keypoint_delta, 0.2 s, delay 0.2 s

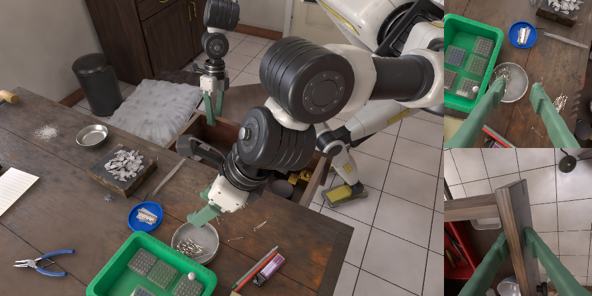R -61 673 782, -7 97 -22, 50 23 83, 18. L -60 488 319, -45 87 19, 38 0 92, 40. Camera 762, -4 72 69, 100 5 0

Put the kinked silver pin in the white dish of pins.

R500501499484491475510505519 L500500500500501499500501499
